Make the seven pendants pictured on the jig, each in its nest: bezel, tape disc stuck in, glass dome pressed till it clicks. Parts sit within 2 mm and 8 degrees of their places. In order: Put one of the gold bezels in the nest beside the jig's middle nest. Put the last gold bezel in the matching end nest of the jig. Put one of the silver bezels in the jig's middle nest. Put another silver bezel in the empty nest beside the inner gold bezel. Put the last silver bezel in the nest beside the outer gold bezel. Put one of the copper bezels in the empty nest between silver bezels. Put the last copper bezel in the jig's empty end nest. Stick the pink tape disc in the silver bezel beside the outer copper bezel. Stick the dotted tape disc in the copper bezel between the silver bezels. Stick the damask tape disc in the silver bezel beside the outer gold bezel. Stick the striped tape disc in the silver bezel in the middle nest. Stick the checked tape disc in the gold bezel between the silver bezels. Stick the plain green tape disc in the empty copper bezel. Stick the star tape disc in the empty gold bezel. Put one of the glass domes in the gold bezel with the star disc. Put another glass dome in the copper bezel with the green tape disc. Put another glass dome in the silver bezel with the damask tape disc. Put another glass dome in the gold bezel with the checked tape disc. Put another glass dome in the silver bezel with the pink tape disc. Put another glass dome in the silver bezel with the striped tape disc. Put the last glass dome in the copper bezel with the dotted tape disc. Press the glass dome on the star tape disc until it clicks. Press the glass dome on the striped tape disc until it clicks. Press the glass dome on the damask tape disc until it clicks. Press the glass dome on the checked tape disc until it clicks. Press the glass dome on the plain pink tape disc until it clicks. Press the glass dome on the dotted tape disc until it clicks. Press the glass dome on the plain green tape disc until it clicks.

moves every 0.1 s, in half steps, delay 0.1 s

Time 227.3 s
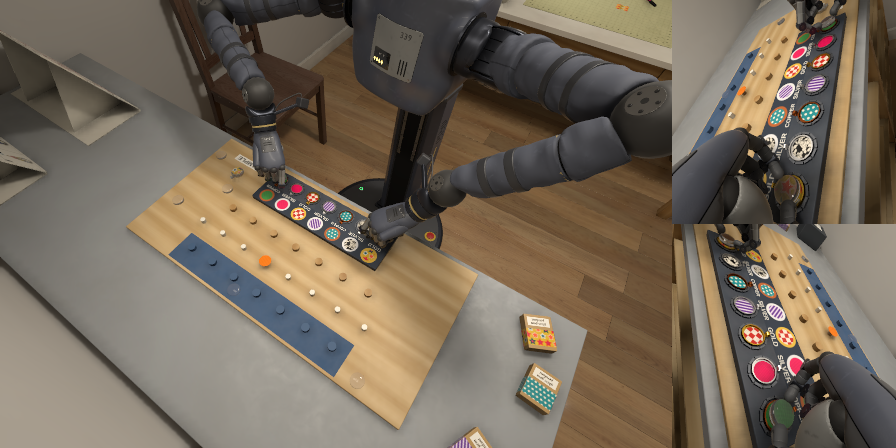C557 R463685405500600501519501402014t517526607i518565608m506545563r490543556l478541551e421624499 L528685361500600500600500508013t517474607i517435608m506455563r490457556l478458551e601578339

hold
hold
hold
Rt500502499i500497500 Lt500498499i501503499
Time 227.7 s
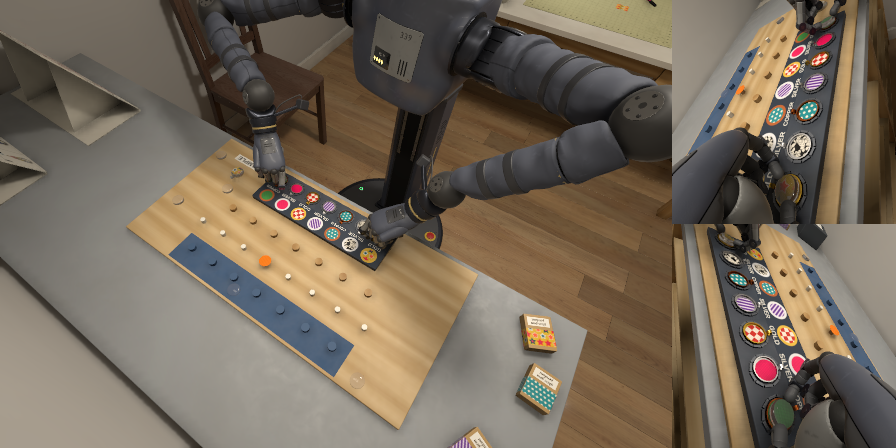C557 R463685405500600501519501402014t517526607i518565608m506545563r490543556l478541551e421624499 L528685360500600500600500508013t517474607i517435608m506455563r490457556l478458551e601578339

Rt501500500i500499500 Lt500501500i500501500
Rt500498500i500502500 Lt500502500i500498500
Rt500497500i500503499 Lt499503500i499497500
Rt499495500i500505500m500500501 Lt499504500i499494500m500500501
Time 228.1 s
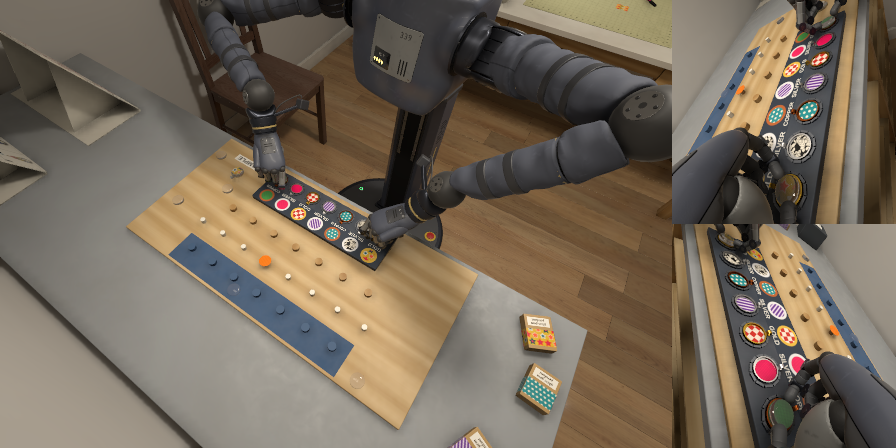C557 R463685405500600501519500402016t518525607i518567608m506545563r490543556l478541551e421624499 L528685360500600500600500508016t517475607i517433608m506455563r490457556l478458551e601578339

Rt499495500i499507500m500499505r500500503l500499504 Lt499505500i499493500m500501505r500501502l500501501
Rm500500506r500498506l500499503 Lt500504499m500500506r500502506l501502505
Rm500500506r500499504l501498506 Lt500502499m500500506r500502504l500502504
Rm500500506r500498506 Lm500500506r500503504l501501506
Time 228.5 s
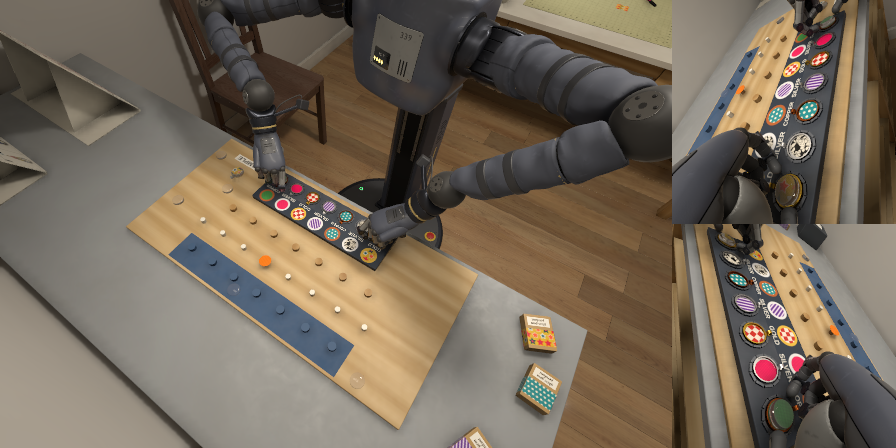C557 R463685405500600501519501402024t517520607i517573608m506544568r490542560l478540554e421624499 L528685360500600500600500508024t516480607i516427608m506456568r490459559l478460554e601578339

Rm500499505l500500503 Lm500501505r500501505
R500496500r500498503l500500502 L500496500l501501504
R500488500r500500502l500500502 L500488500l500500502
R493482499 L502482497m500500501r500500502l500500501
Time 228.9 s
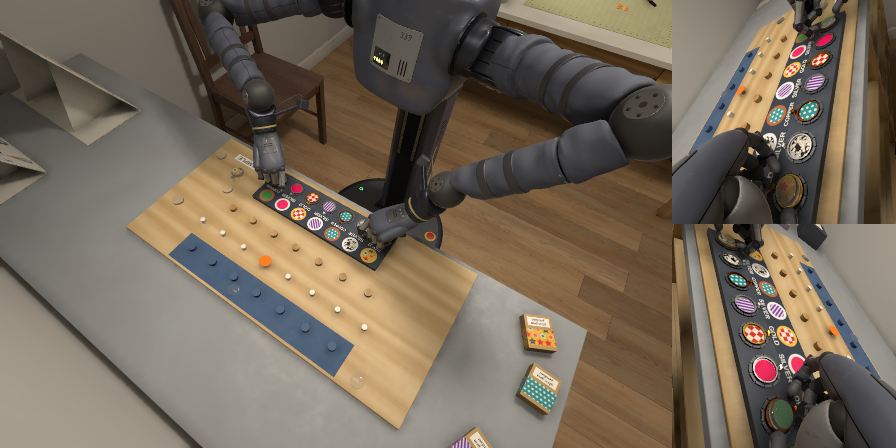C557 R463684405500600501519501402024t517520607i517574608m506543574r490540565l478539559e421624499 L528684360500600500600500508024t516480606i516426608m506457574r490460565l479461559e602577340

R477480497r500500501 L506480489r500500501
R449484490t500500499 L511478480
R420490482 L518474468500498500500
R401494477 L522468459
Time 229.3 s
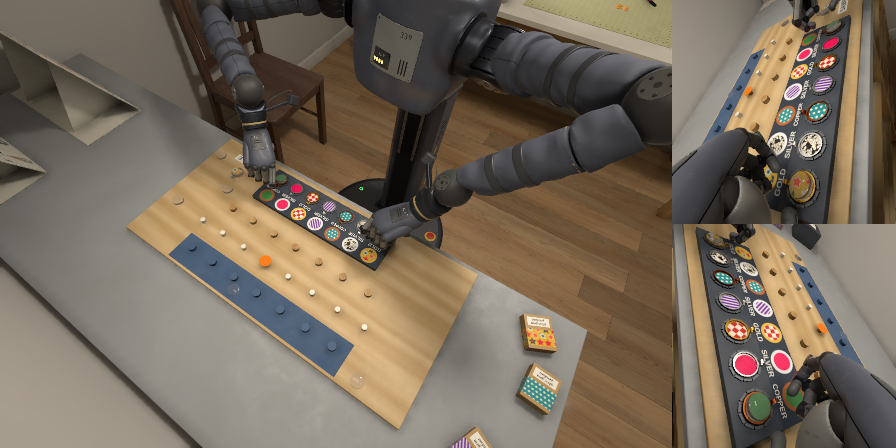C557 R453681403500600501519501402024t517520606i517574608m506543574r490540566l478539560e420620501 L530679356499600500600500508024t516480606i516426608m506457574r490460566l479461559e605571343

R390494474 L524464453
R387496475499500502500 L524464453
R385498475e497490485 L524464453501498498500
R386502476 L526466451
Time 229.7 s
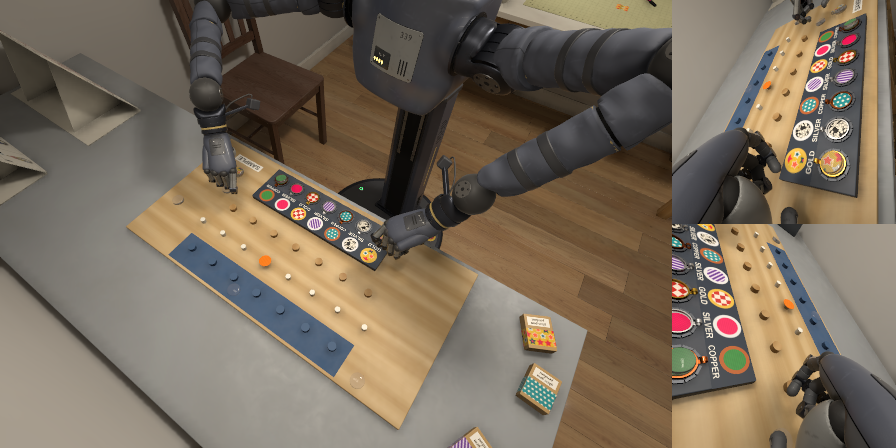C557 R429680398500600500519500402024t517520606i517574608m506543574r490540566l478539560e419618499 L535672346499600501600500509024t516480606i516426608m506457574r490460566l479461559e609562350

R385502475 L526468451500498500500
R389504476 L527470453
R396504476 L526472454498498499500
R415510481 L523474455
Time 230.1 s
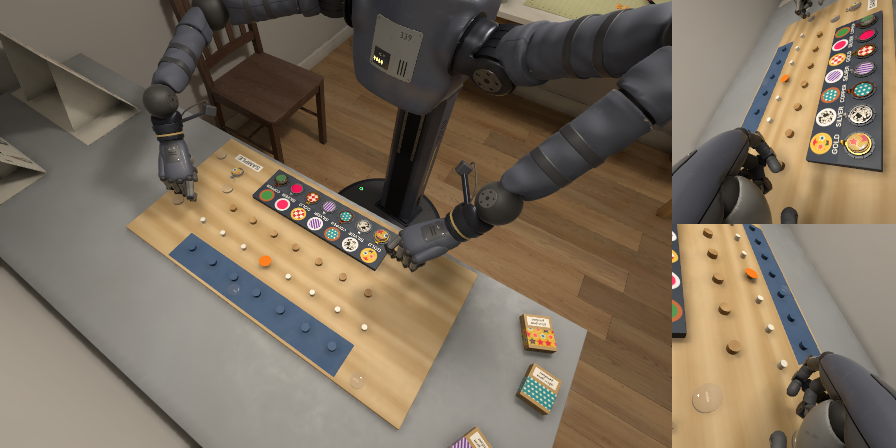C557 R405681393500600500519500402024t517520606i517574608m506543574r490540566l478539560e419620491 L541665336499600500599501511024t516480606i516426608m506457574r490460566l479461559e612556355

R440514488 L522474456
R467514494 L520480462
R487510497 L514486476
R497508500 L507492488
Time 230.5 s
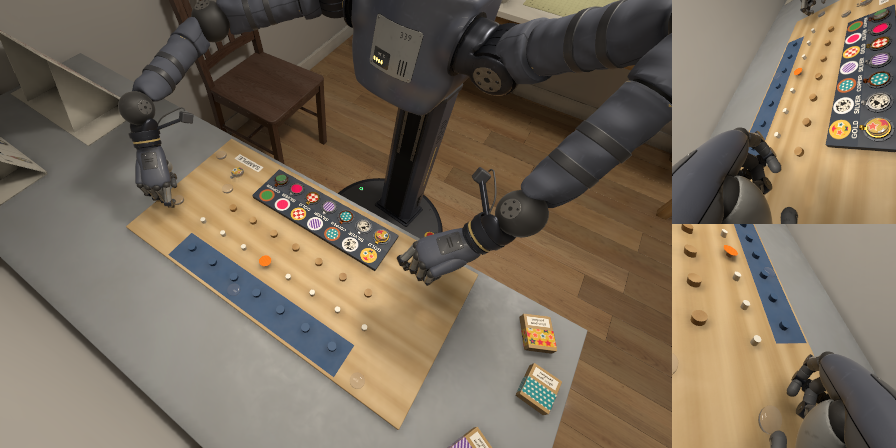C557 R396684391500600500519500402024t517520606i517574608m506543574r490540566l478539560e420623485 L545661328500600500599500511024t516480606i516426608m506457574r490460566l479461559e612553357

hold
hold
hold
Le508506499
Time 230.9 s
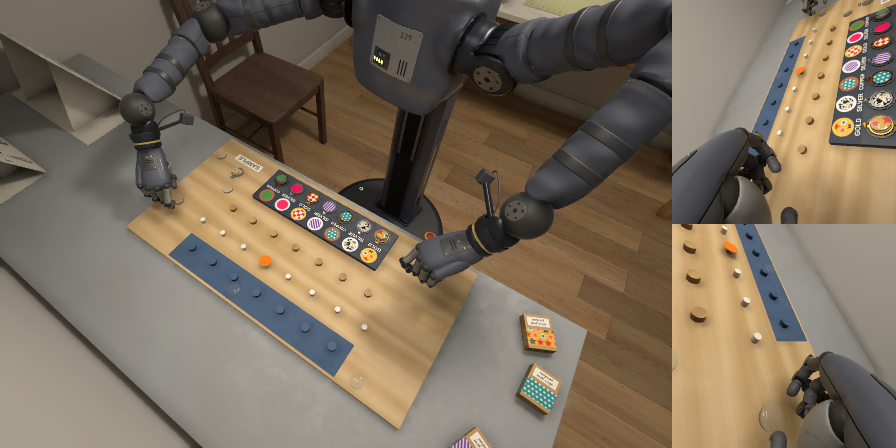C557 R396684391500600500519500402024t517520606i517574608m506543574r490540566l478539560e420623485 L545660327500600500599500511024t516480606i516426608m506457574r490460566l479461559e612553358

Le517512498
Le521514499
Le521514499
L500500500e520514498
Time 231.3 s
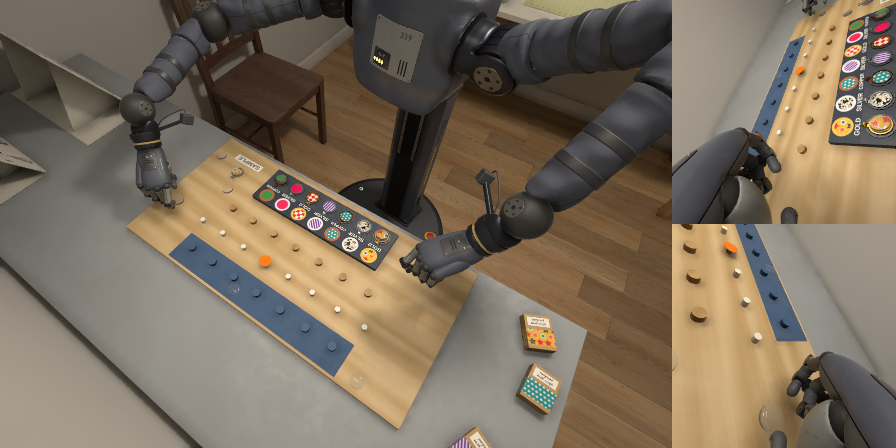C557 R396684391500600500519500402024t517520606i517574608m506543574r490540566l478539560e420623485 L545660327500600500599500511024t516480606i516426608m506457574r490460566l479461559e616556357

Le520516498
Le518516499
Le518516499
Le520516501
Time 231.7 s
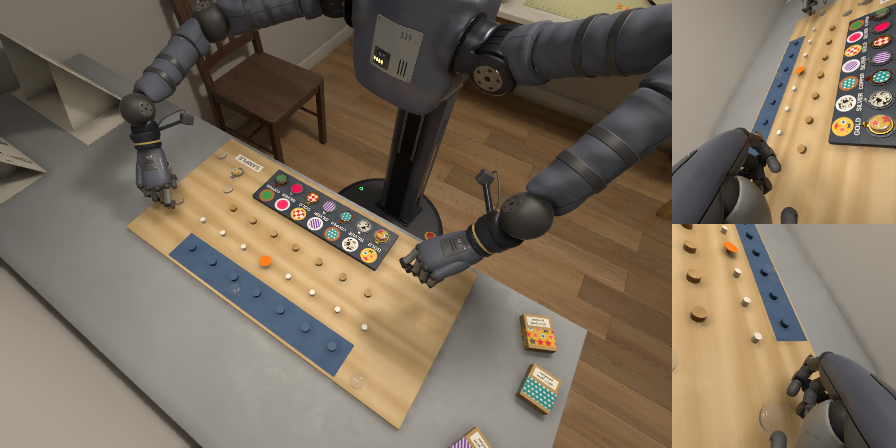C557 R396684391500600500519500402024t517520606i517574608m506543574r490540566l478539560e420623485 L545660327500600500599500511024t516480606i516426608m506457574r490460566l479461559e620559357

Le521518499
Le521520499
Le521522499
Le523524500
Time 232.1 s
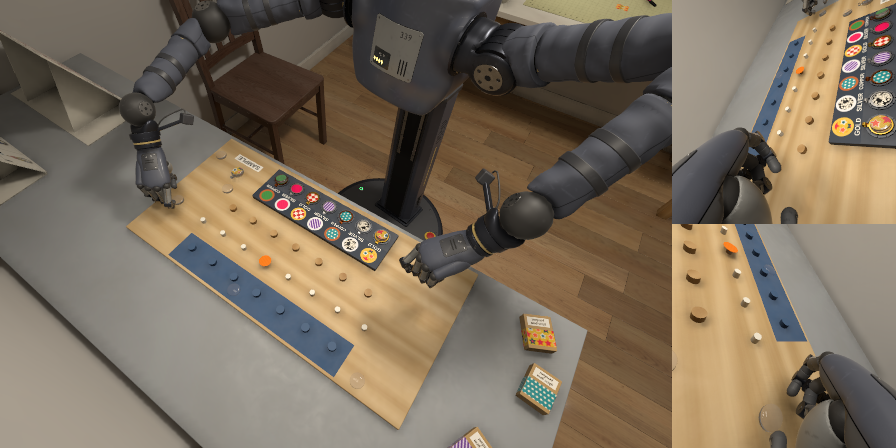C557 R396684391500600500519500402024t517520606i517574608m506543574r490540566l478539560e420623485 L545660327500600500599500511024t516480606i516426608m506457574r490460566l479461559e625564357

Le524528499
Le524528499
Le524530499
Le526536500
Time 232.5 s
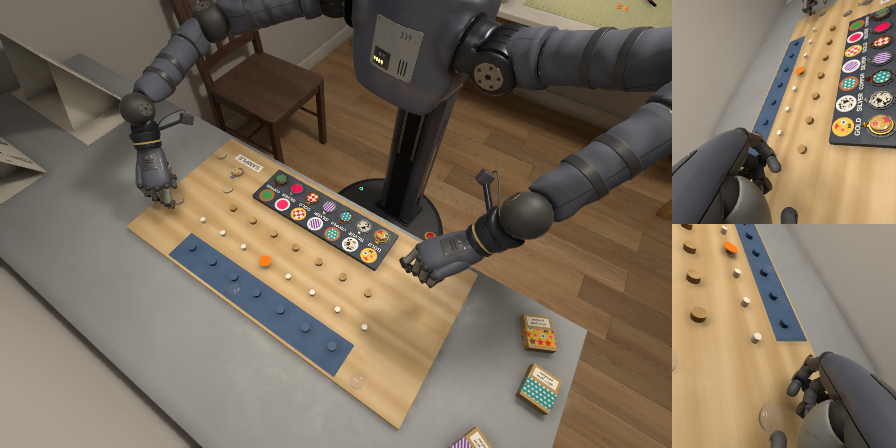C557 R396684391500600500519500402024t517520606i517574608m506543574r490540566l478539560e420623485 L545660327500600500599500511024t516480606i516426608m506457574r490460566l479461559e630570356

Le526540500
Le530546501
Le530552501
Le527556501
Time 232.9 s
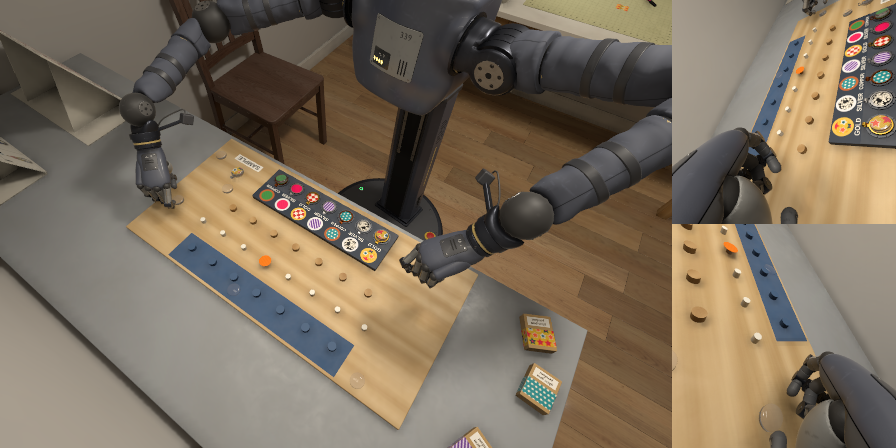C557 R396684391500600500519500402024t517520606i517574608m506543574r490540566l478539560e420623485 L545660327500600500599500511024t516480606i516426608m506457574r490460566l479461559e636580356

Le524560501
Le522560502
Le520558503
Le512548502
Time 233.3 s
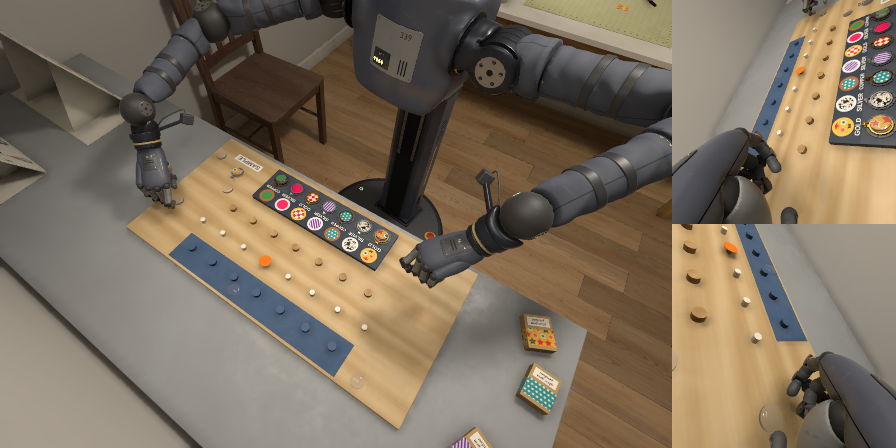C557 R396684391500600500519500402024t517520606i517574608m506543574r490540566l478539560e420623485 L545660327500600500599500511024t516480606i516426608m506457574r490460566l479461559e641593357

Le509540502
Le504530501
Le504524501
Le504518501
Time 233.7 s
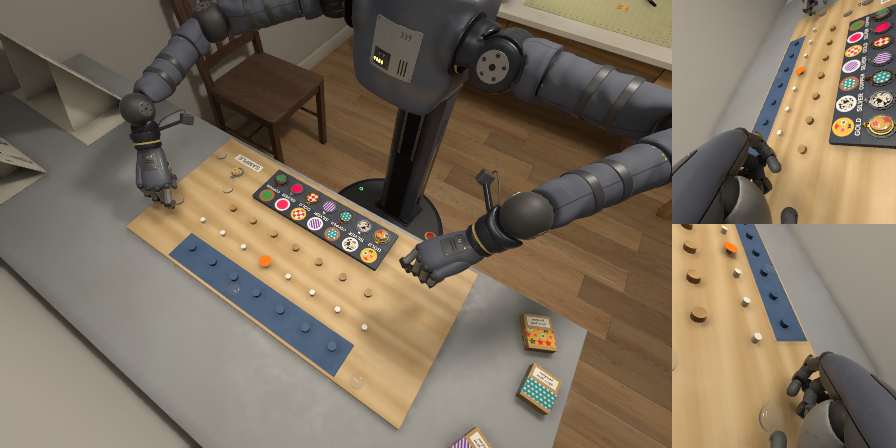C557 R396684391500600500519500402024t517520606i517574608m506543574r490540566l478539560e420623485 L545660327500600500599500511024t516480606i516426608m506457574r490460566l479461559e642600357

hold
L495502493500498500500
L486506482500496500500
L471514459500492500500e474568474
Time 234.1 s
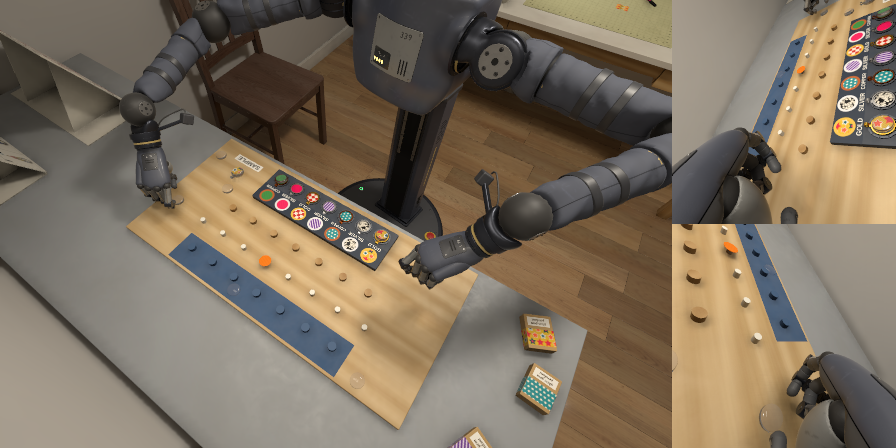C557 R396684391500600500519500402024t517520606i517574608m506543574r490540566l478539560e420623485 L544661326500600500599500512024t516480606i516426608m506457574r490460566l479461559e641604356

R501500498 L456524440500488500500e455594467
L446528427500486500500e433604462
L443534421500484500500e423592465
L441534420500484500500
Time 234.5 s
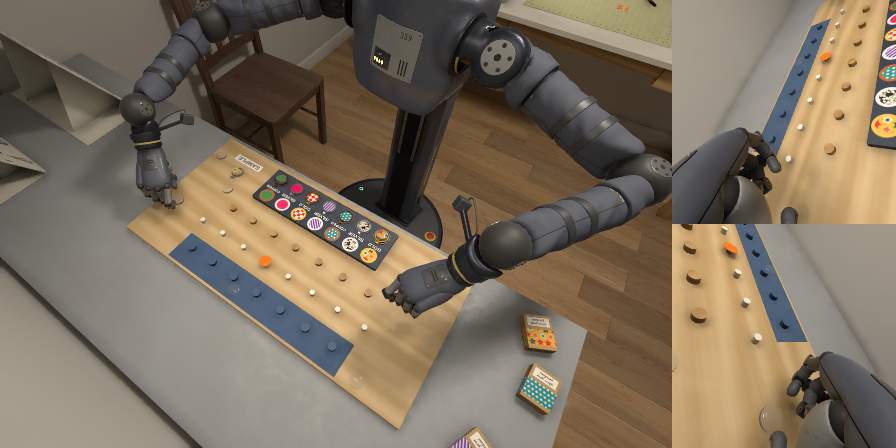C557 R396684391500600500519500402024t517520606i517574608m506543574r490540566l478539560e420623485 L533667311500600501597500522024t516480606i516426608m506457574r490460566l479461559e628625349

L441536420498484499500
L441538420497484500500
L441540417497484500500
L445542421497484500500
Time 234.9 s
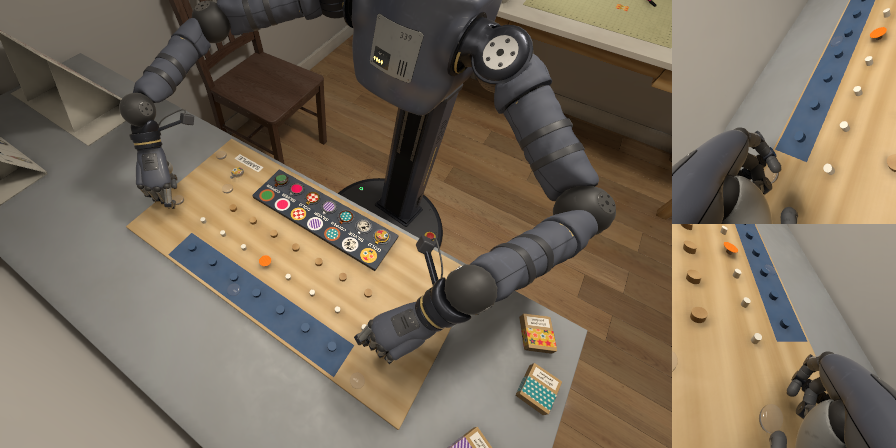C557 R396684391500600500519500402024t517520606i517574608m506543574r490540566l478539560e420623485 L520675293500600501594500533024t516480606i516426608m506457574r490460566l479461559e608636343

L449542426497486500500
L459534442499488502500
L473526460499492502500
L489518478
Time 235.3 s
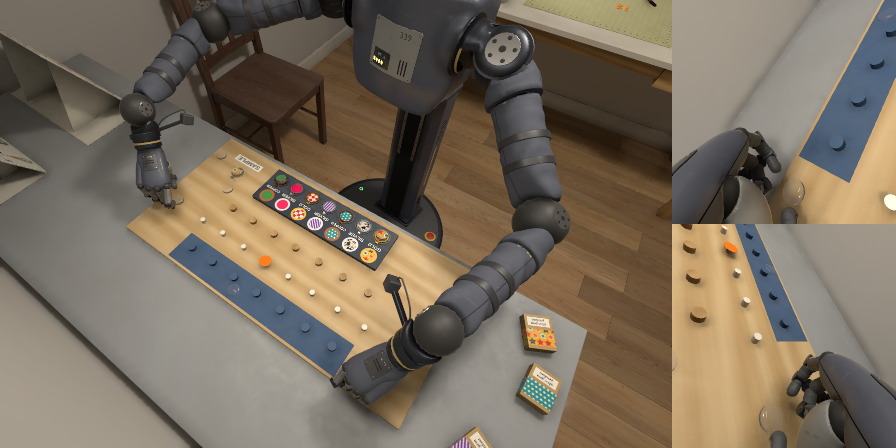C557 R396684391500600500519500402024t517520606i517574608m506543574r490540566l478539560e420623485 L510682281499600501591500541024t516480606i516426608m506457574r490460566l479461559e593639341

L498512493
L501506498
hold
hold
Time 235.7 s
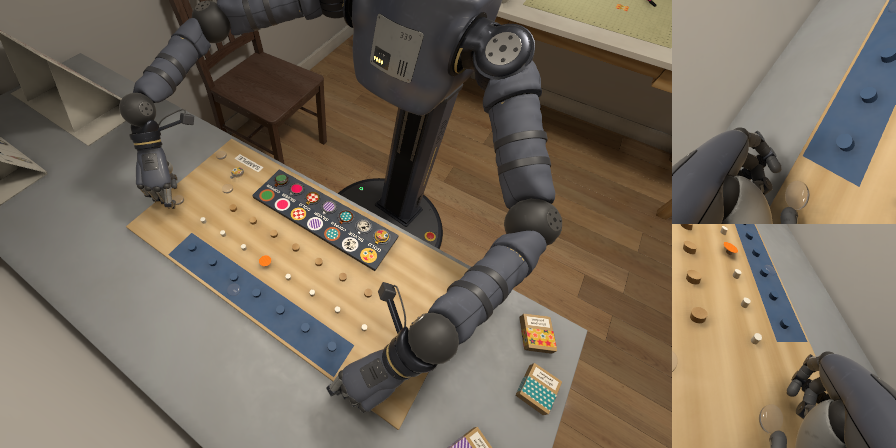C557 R396684391500600500519500402024t517520606i517574608m506543574r490540566l478539560e420623485 L510684280499600500591501541024t516480606i516426608m506457574r490460566l479461559e592640341

hold
R500512500 L502514501
R500524503 L502526501498498499500
R500526503 L502528501
R498520499 L500518500500500500500
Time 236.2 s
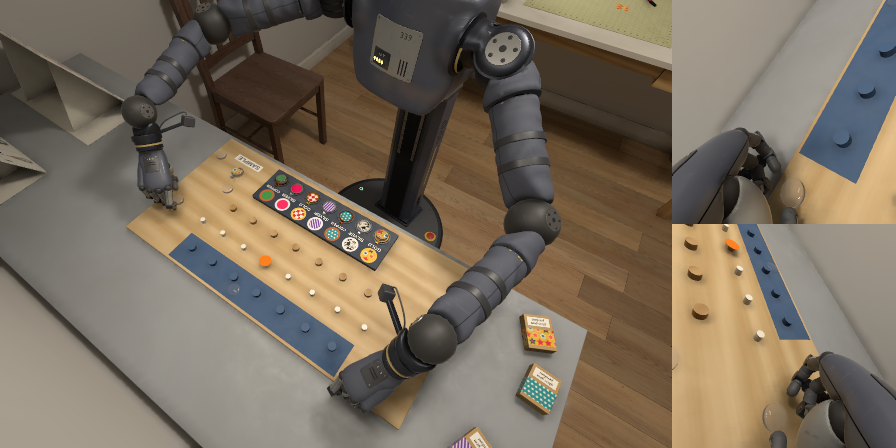C557 R396688391500600500519501402024t517520606i517574608m506543574r490540566l478539560e421625485 L510688280500600500591500542024t516480606i516426608m506457574r490460566l479461559e592641342

R500512500 L500510500
Re500496503
hold
hold
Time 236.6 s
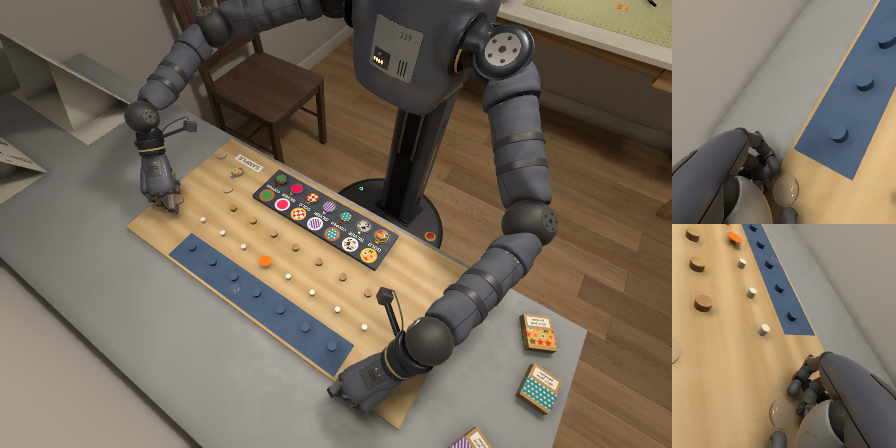C557 R396690391500600500519500402024t517520606i517574608m506543574r490540566l478539560e421625485 L510690280500600500591500542024t516480606i516426608m506457574r490460566l479461559e591642342

Rt500503500i500496500 Lt501497500i501505499
Rt500504500i500495500 Lt501496500
Ri500495500 Li501505500
Rt500504500i500495500 Lt500496500i500505500
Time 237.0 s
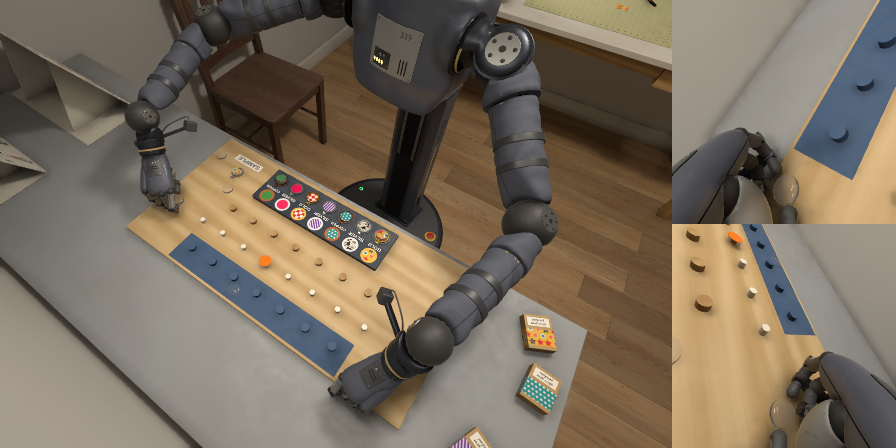C557 R396690391500600500519500402019t517523606i517570608m506543574r490540566l478539560e421625485 L510690280500600500591500542019t517477606i517431607m506457574r490460566l479461559e591642342

Ri500495500 Li500505500
Ri501495500 Li500505500
Rt501502500i501495500 Lt501500500i500501500
Rt500499500i500498499 Lt500500499i500502499m500500499r500500499
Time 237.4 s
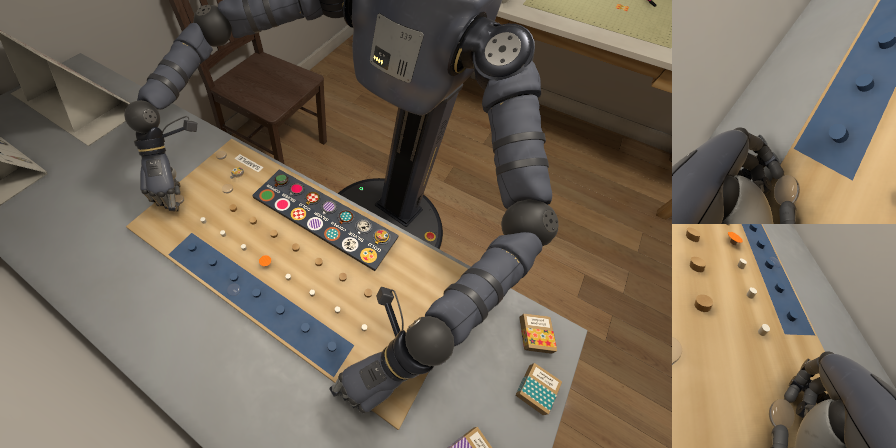C557 R396689391500600500519500402014t517525606i518565608m506543574r490540566l478539560e421625485 L510689280500600500591500542014t517475606i517435608m506457574r490460566l479461559e591642342

R500500500t500502499i500497498m500500498r500500498l501500498 Lt500498499i500503498m500500497r500500497l500500497
Rm500500497r500500497
R500498500t500505499i500496499m500500497l501500497 Lt500496499i501504499m500500497r500500497l501500497
R500490500i501495498m500500497r500500497 L500490500t500496499i501505499m500500497r500500497l501499498
